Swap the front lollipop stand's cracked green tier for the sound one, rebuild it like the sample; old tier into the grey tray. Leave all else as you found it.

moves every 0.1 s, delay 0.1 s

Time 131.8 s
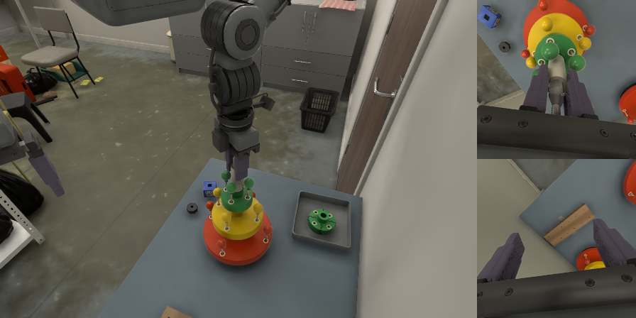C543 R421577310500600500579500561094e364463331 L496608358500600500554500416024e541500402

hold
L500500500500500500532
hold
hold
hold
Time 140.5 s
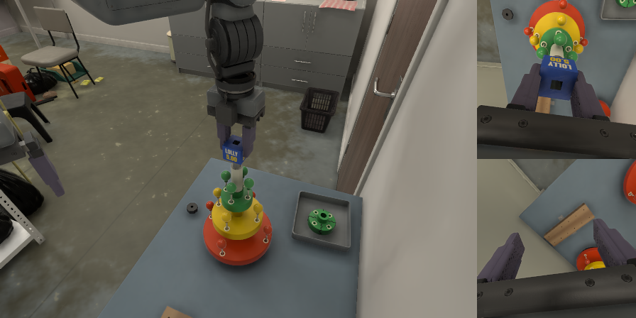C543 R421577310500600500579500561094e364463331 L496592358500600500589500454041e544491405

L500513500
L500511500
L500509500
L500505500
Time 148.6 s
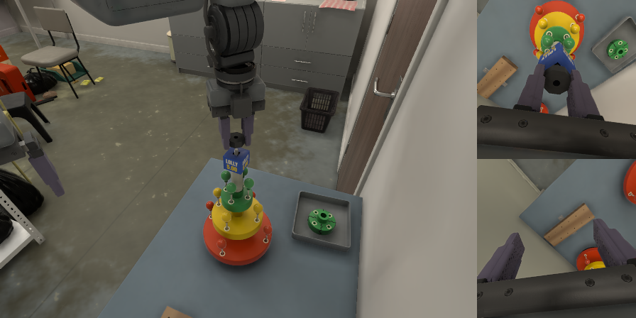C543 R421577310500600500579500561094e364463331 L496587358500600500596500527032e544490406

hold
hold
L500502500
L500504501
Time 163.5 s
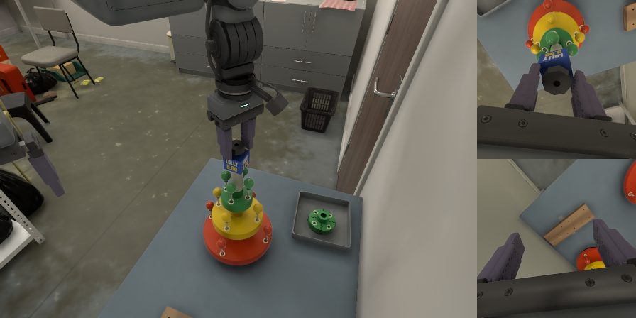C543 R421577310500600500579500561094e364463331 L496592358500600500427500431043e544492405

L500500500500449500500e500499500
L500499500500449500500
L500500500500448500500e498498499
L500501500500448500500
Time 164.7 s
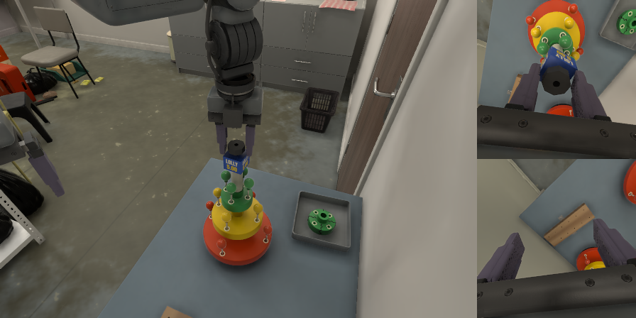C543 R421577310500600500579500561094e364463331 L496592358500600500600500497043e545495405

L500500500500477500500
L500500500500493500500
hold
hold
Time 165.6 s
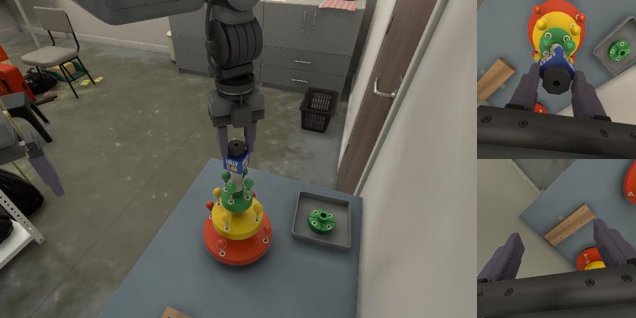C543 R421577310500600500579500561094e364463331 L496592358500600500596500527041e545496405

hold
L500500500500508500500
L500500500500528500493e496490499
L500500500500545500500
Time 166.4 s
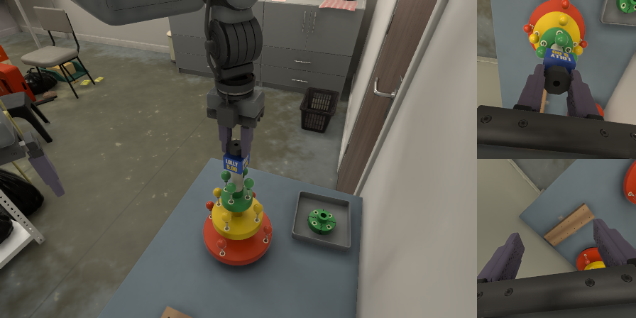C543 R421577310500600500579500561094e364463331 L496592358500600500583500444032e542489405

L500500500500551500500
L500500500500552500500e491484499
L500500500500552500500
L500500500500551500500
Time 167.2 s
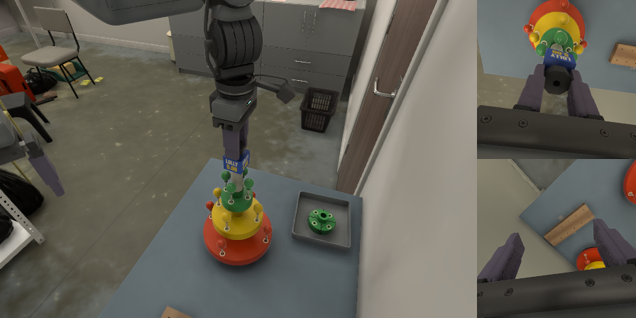C543 R421577310500600500579500561094e364463331 L496592358500600500452500412032e535478404

L500500500500551500500
L500500500500551500500e493493499
L500500500500551500500e496497499
L500500500500551500500e499500500
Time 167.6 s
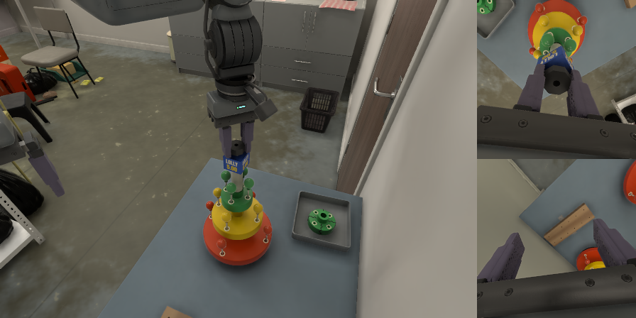C543 R421577310500600500579500561094e364463331 L496592358500600500404500472032e530473403

L500500500500552500500e501501500
L500500500500552500500e499501499
L500500500500551500500e501501500
L500500500500551500500e499500500
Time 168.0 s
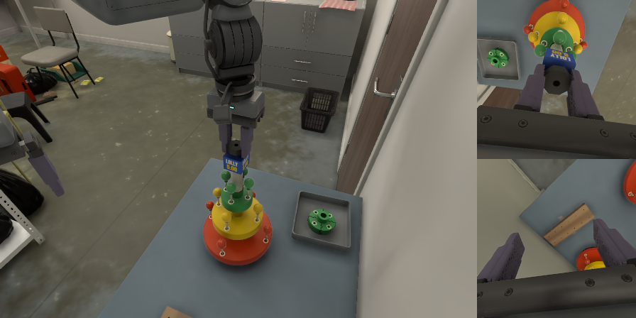C543 R421577310500600500579500561094e364463331 L496593358500600500412500548032e530472403

L500500500500551500500e500500500
L500500500500552500500e501501500
L500500500500552500500e499499500
L500500500500551500500e501501500
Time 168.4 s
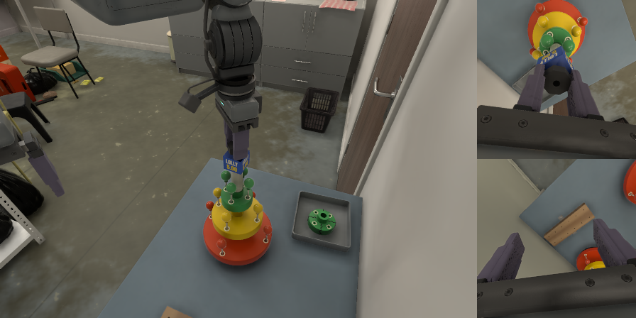C543 R421577310500600500579500561094e364463331 L496593358500600500472500596032e530473403

L500500500500551500500
L500500500500544500500
L500500500500524500500
hold
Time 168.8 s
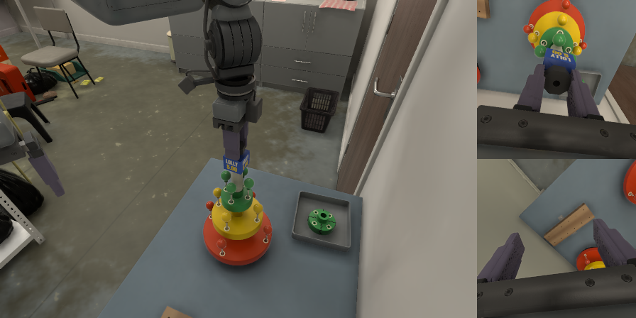C543 R421577310500600500579500561094e364463331 L496593358500600500544500590032e528471403

hold
L500500500500500500511
hold
hold
hold
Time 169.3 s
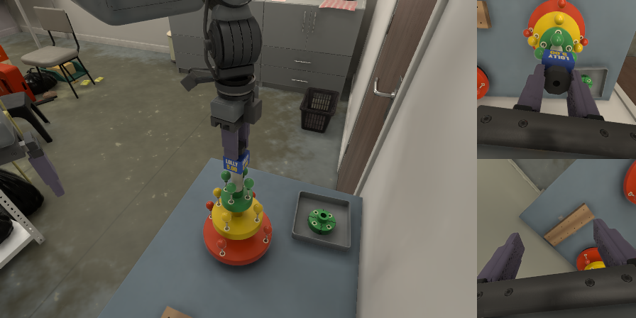C543 R421577310500600500579500561094e364463331 L496593358500600500549500587032e528470403

L500500500500498500500
L500500500500482500500
L500500500500462500500
L500501500500451500500
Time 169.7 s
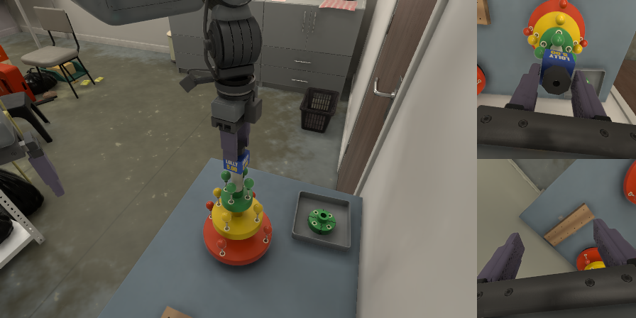C543 R421577310500600500579500561094e364463331 L496593358500600500539500592043e529471403

L500500500500449500500
L500500500500449500500
L500500500500449500500
L500500500500449500500
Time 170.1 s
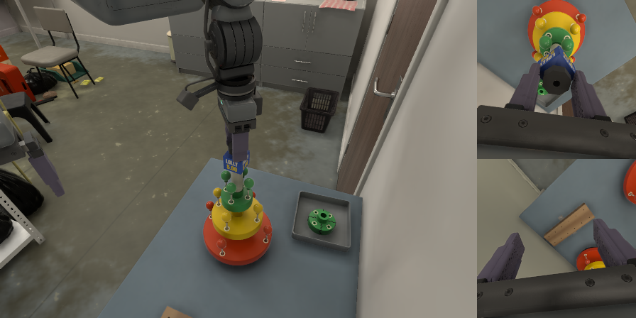C543 R421577310500600500579500561094e364463331 L496593358500600500464500593043e535478404

L500500500500449500500
L500500500500449500500e507513500
L500500500500448499500
L500500500500448500500
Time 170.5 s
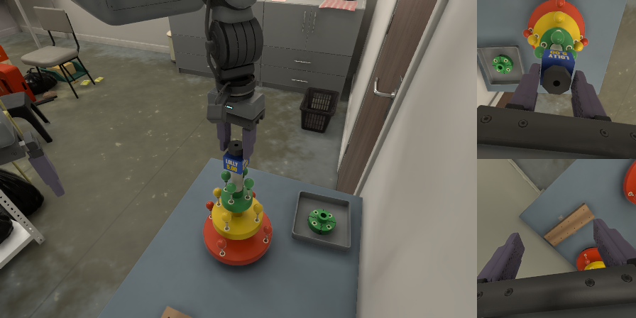C543 R421577310500600500579500561094e364463331 L496593358500600500409500541043e540484404

L500501500500449500500
L500500500500449500500
L500500500500449500500e505512501
L500500500500449500500
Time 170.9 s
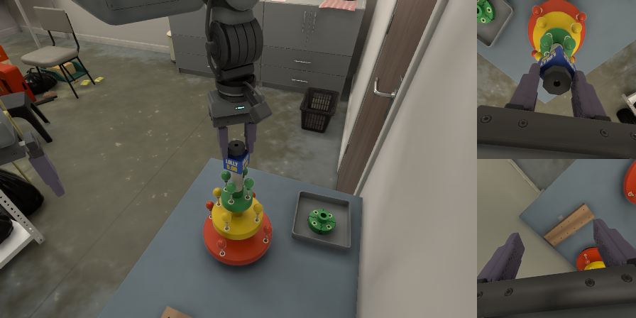C543 R421577310500600500579500561094e364463331 L496593358500600500407500464043e543491405

L500500500500449500500
L500500500500448500500e500500500
L500500500501448500500
L500500500501449500500e498498499
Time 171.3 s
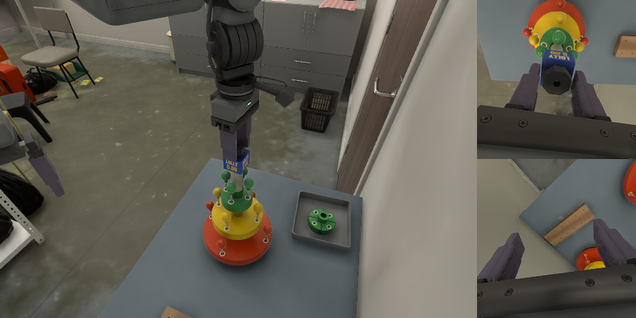C543 R421577310500600500579500561094e364463331 L496593358500600500459500409043e545495405

L500501500500449500500e500500500
L500500500500449499500e499500499
L500500501500449500500e498499499
L500500500500449500500
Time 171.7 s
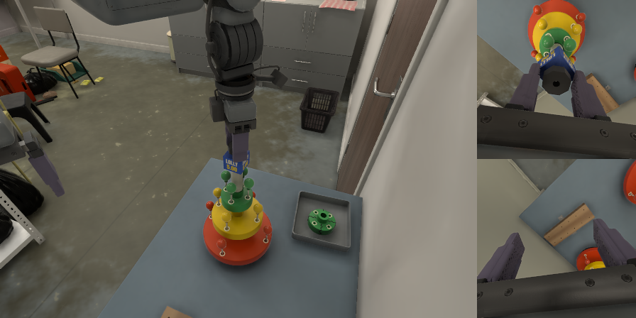C543 R421577310500600500579500561094e364463331 L496593358500600500536500407043e545495405

L500500500500448500500e500499500
L500500500500448500500
L500500500500449500500e499497500
L500501500500449500500e499497500
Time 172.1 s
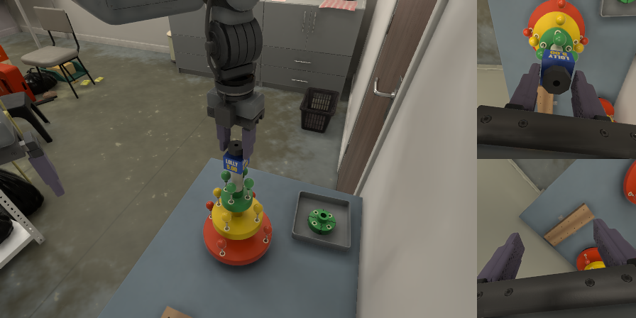C543 R421577310500600500579500561094e364463331 L496593358500600500591500459043e545495405

L500499500500450500500
L500499500500466500500
L500500500500487500500
hold
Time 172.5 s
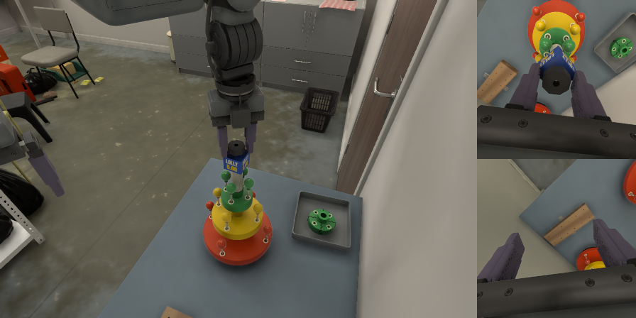C543 R421577310500600500579500561094e364463331 L496593358500600500597500525043e545497405

hold
L500500500500500500483
hold
hold
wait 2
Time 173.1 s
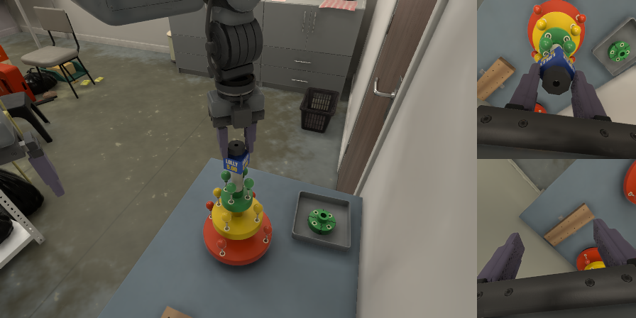C543 R421577310500600500579500561094e364463331 L496593358500600500596500528033e545497405

hold
L500500500500502500500
L500500500500518500493
L500500500500538500500e496488499
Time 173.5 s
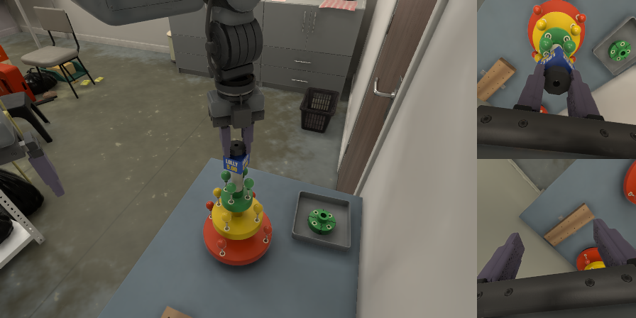C543 R421577310500600500579500561094e364463331 L496593358500600500599500516033e545496405

L500500500500549500500
L500500500500551500500
L500500500500551500500e494485499
L500500500500552500500
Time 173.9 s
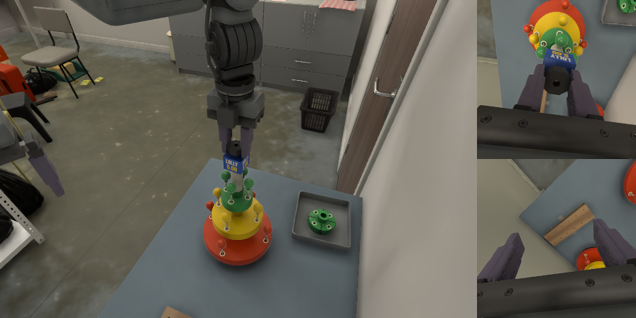C543 R421577310500600500579500561094e364463331 L496593358500600500583500444032e543490405

L500500500500552500500
L500500500500551500500e492485499
L500500500500551500500
L500500500500551500500
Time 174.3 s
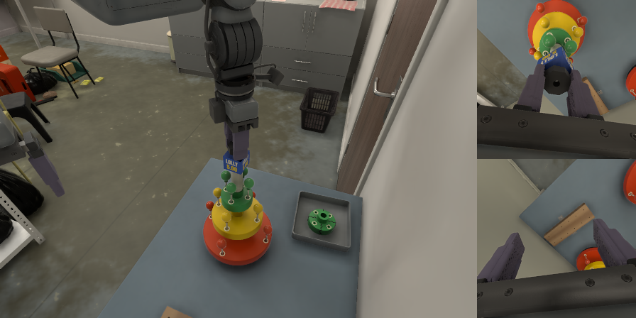C543 R421577310500600500579500561094e364463331 L496593358500600500528500404032e540485404

L500500500500551500500e490485499
L500500500500552500500
L500500500500552500500
L500500500500551500500e487485499
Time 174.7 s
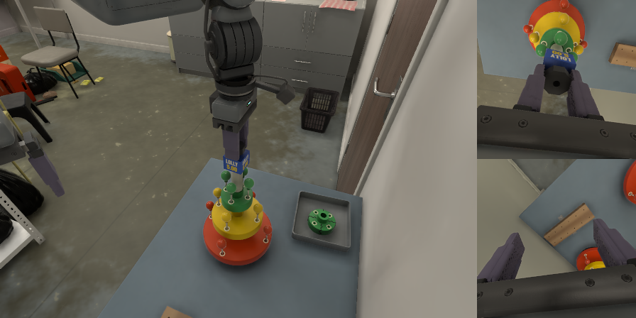C543 R421577310500600500579500561094e364463331 L496593358500600500443500418032e535478404

L500500500500551500500
L500500500500551500500
L500500500500551500500e494494499
L500500500500551500500e498499499
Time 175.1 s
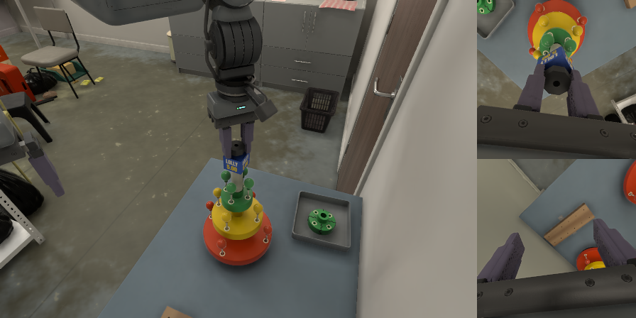C543 R421577310500600500579500561094e364463331 L496593358500600500404500472032e531473403

L500500500500552500500e499500500
L500500500500552500500e500501500
L500500500500551500500e500500500
L500500500500551500500e500502499
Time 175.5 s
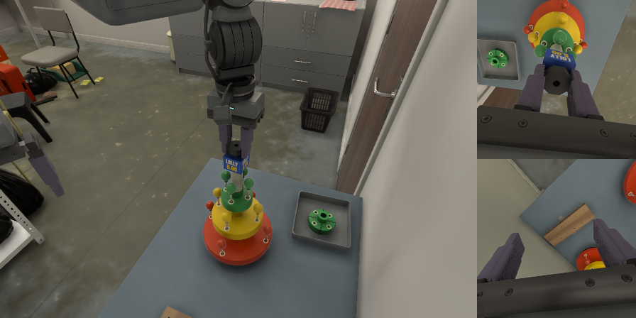C543 R421577310500600500579500561094e364463331 L496593358500600500417500556032e530473403

L500500500500551500500e501501500
L500500500500552500500e499499500
L500500500500552500500e500500500
L500500500500551500500e498500499
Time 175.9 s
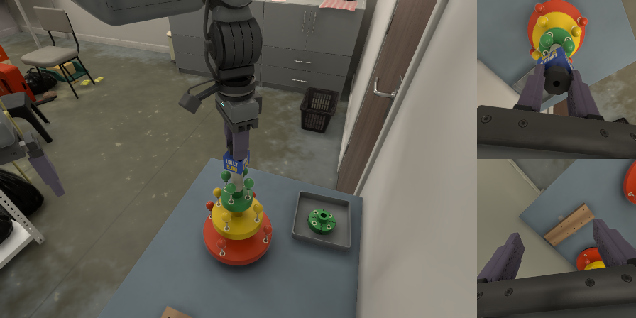C543 R421577310500600500579500561094e364463331 L496593358500600500472500596032e530473403

L500500500500551500500e501501500
L500500500500550500500
L500500500500534500500
L500500500500513500500
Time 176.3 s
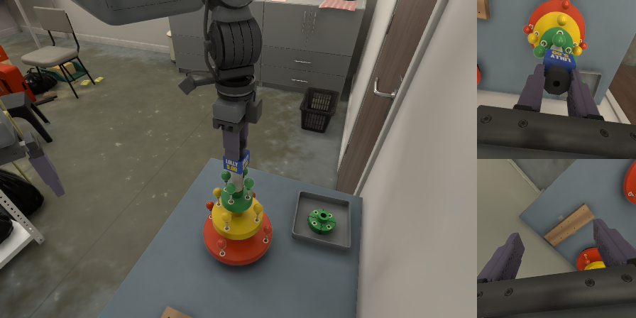C543 R421577310500600500579500561094e364463331 L496593358500600500547500588032e529472403

hold
hold
L500500500500500500511
hold
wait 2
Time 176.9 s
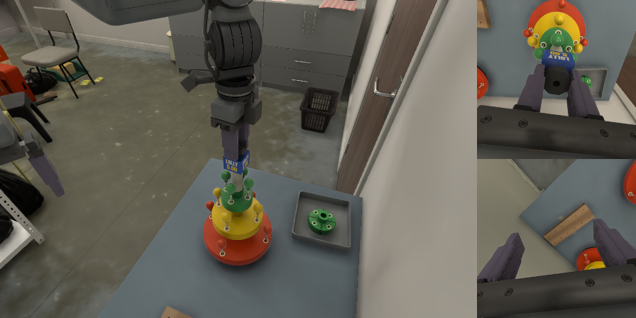C543 R421577310500600500579500561094e364463331 L496593358500600500549500587035e529471403

hold
hold
L500500500500492500500
L500500500500471500500
L500500500500453500500
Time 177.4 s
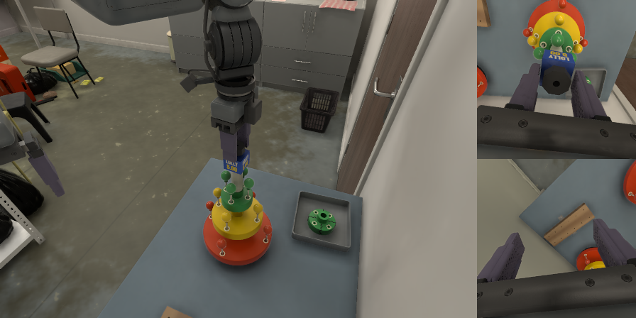C543 R421577310500600500579500561094e364463331 L496593358500600500544500590043e529472403

L500500500500446500500
L500500500500446500500
L500500500500446500500
L500500500500446500500
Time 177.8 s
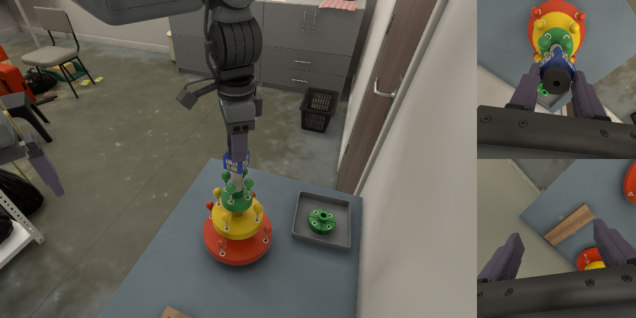C543 R421577310500600500579500561094e364463331 L496593358500600500469500595043e535478404

L500500500500445500500
L500500500500445500500e507514500
L500500500500446500500
L500500500500446500500
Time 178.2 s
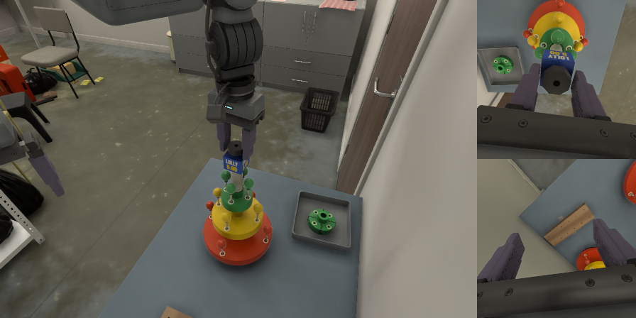C543 R421577310500600500579500561094e364463331 L496593358500600500409500541043e540485404

L500501500500446500500
L500501500500446499500
L500500500500446500500e503512500
L500500500500446500500
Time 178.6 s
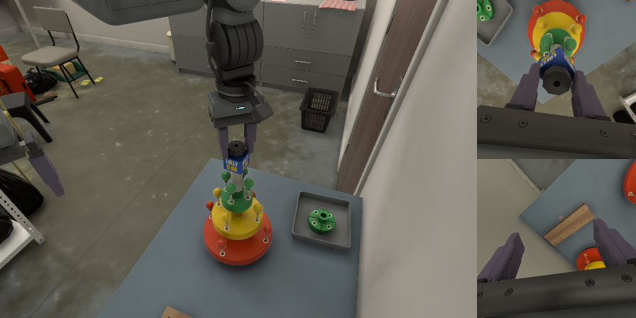C543 R421577310500600500579500561094e364463331 L496593358500600500408500461043e544492405

L500500500500446500500e501504500
L499500500500446500500e499501499
L500500500500446500500e500500500
L501500500500445500500e500500500
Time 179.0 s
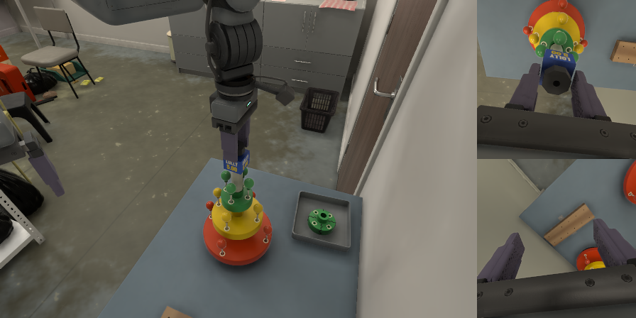C543 R421577310500600500579500561094e364463331 L496593358500600500467500406043e545495405

L500500500500445500500e498498499
L500500500500454500500e498498499
L500500500500476500500
hold
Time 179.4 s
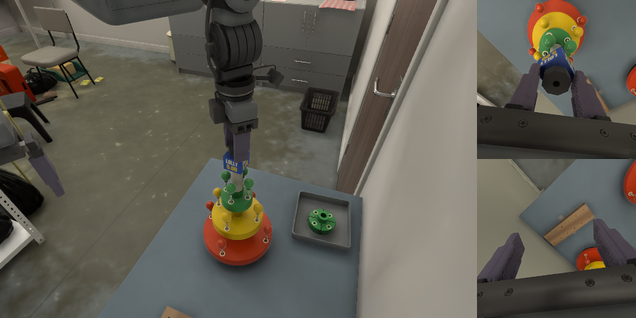C543 R421577310500600500579500561094e364463331 L496593358500600500546500411043e544494405

hold
L500500500500500500483
hold
hold
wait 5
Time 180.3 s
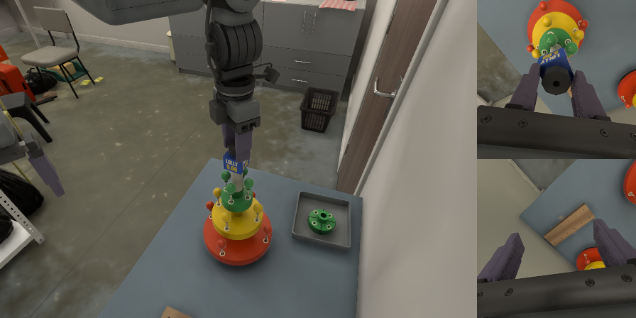C543 R421577310500600500579500561094e364463331 L496593358500600500548500412035e544495405

L500500500500501500500
L500500500500517500500
L500500500500538500500e495488499
L500500500500548500490
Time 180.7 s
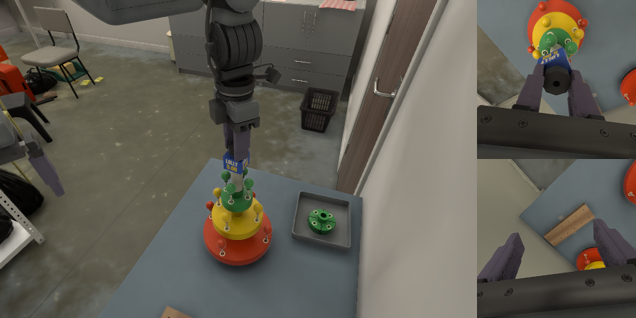C543 R421577310500600500579500561094e364463331 L496593358500600500531500405034e544492405

L500500500500550500500
L500500500500551500500e491484498
L500500500500551500500
L500500500500550500500
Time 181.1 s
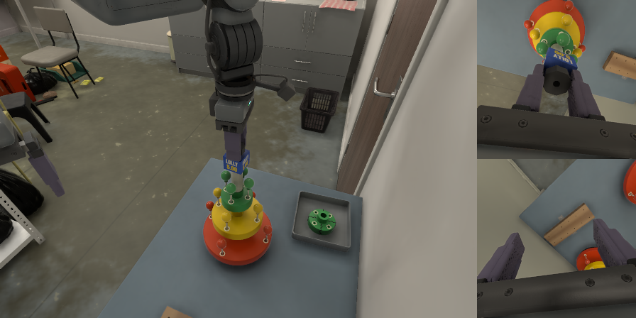C543 R421577310500600500579500561094e364463331 L496593358500600500456500410034e540486404

L500500500500550500500
L500500500500551500500
L500500500500551500500e487484498
L500500500500550500500
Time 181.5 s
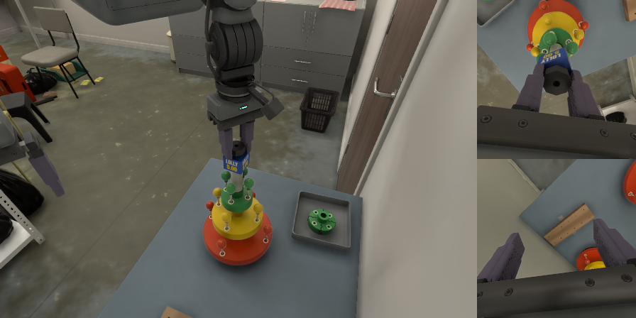C543 R421577310500600500579500561094e364463331 L496593358500600500410500457034e538482404

L500500500500550500500
L500500500500551500500
L500500500500551500500
L500500500500550500500e492490500
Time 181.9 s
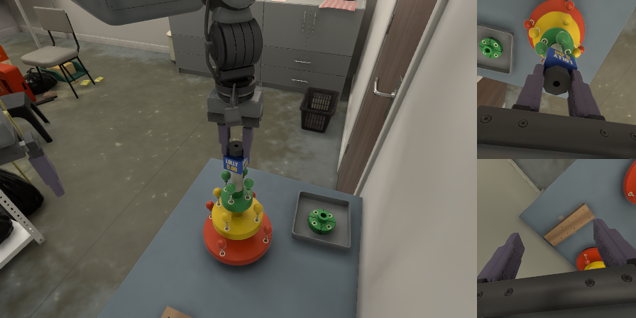C543 R421577310500600500579500561094e364463331 L496593358500600500409500542034e531474403

L500500500500550500500e495495500
L500500500500551500500e500500500
L500500500500550500500e501500500
L500500500500543500500e502501500
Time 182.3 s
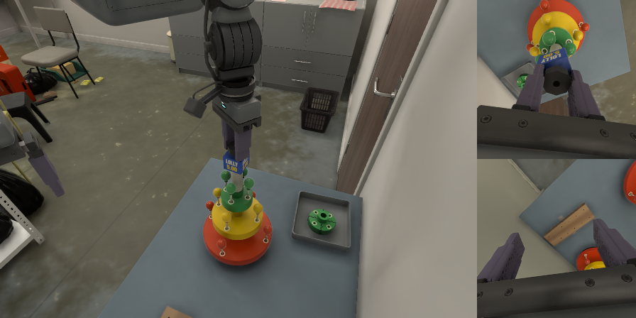C543 R421577310500600500579500561094e364463331 L496593358500600500455500589034e530473403

L500500500500533500500
L500500500500525500500
L500500500500519500500e501499501
L500500500500514500500
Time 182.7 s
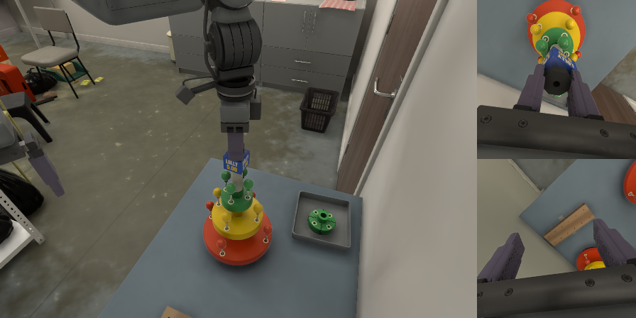C543 R421577310500600500579500561094e364463331 L496593358500600500506500600033e529472403

L501500500500511500500e505504501
L501500500500507500500
L501500500500503500504
hold
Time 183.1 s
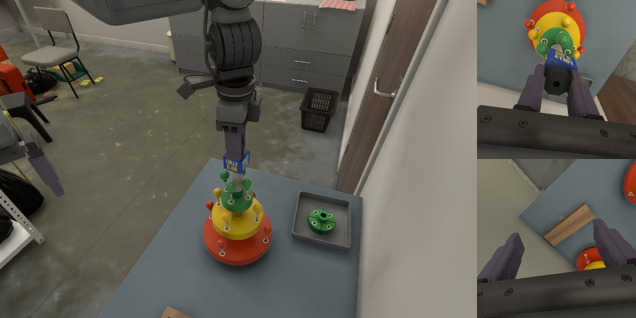C543 R421577310500600500579500561094e364463331 L496593358500600500522500598032e531474403

hold
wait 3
L501500500500508500500
L501500500500515500500
L501500500500515500500
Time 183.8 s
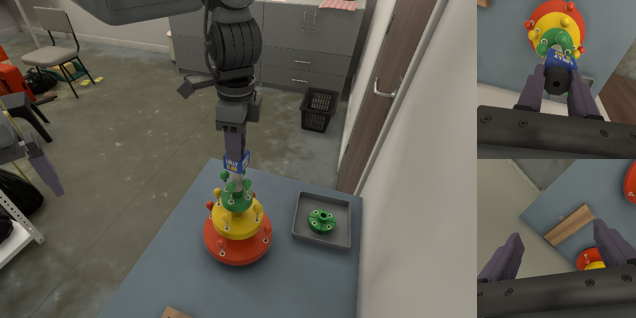C543 R421577310500600500579500561094e364463331 L496593358500600500526500596033e531474403

L501500500500512500500
hold
L500500500500503500500
hold
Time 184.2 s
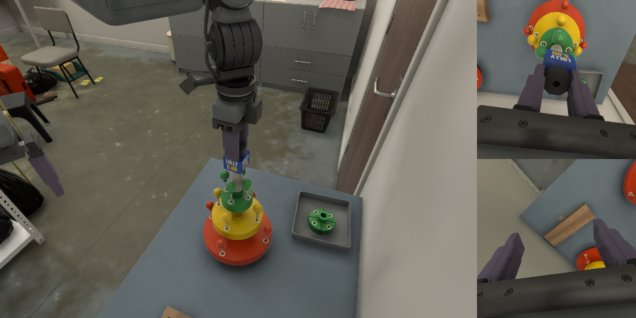C543 R421577310500600500579500561094e364463331 L496593358500600500541500591033e530472403

hold
L500500500500502500537
hold
hold
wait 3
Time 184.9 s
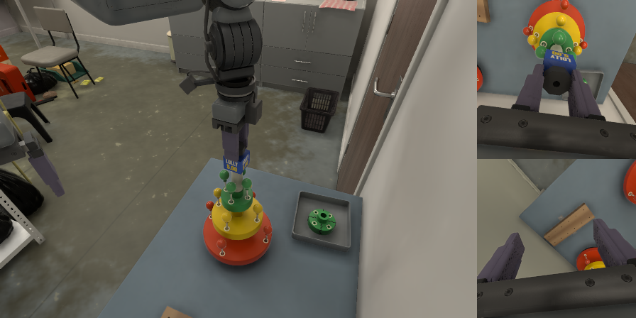C543 R421577310500600500579500561094e364463331 L496593358500600500542500591042e530472403

hold
hold
L500493500
L500481500
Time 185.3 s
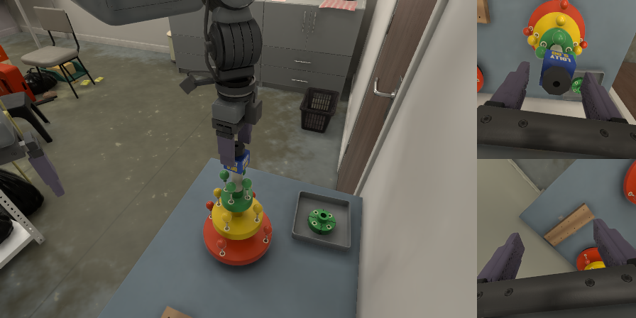C543 R421577310500600500579500561094e364463331 L496593358500600500543500590070e530472404

L499473501500499500500
L497470505500497500500
L493475511500493500500
L488487518500488500500
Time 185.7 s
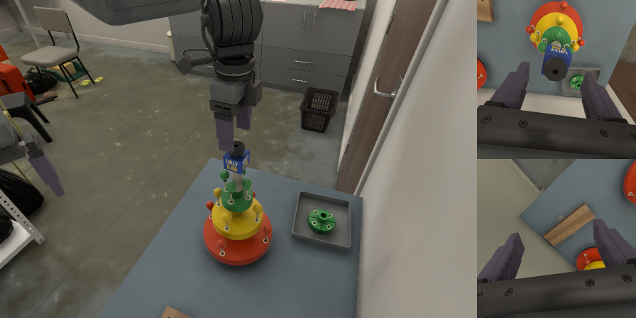C543 R421577310500600500579500561094e364463331 L495581359500600500539500592070e531464409

L484495524500485500500
L482498527500483500500
L481499527500483500500
L481499528501483500500
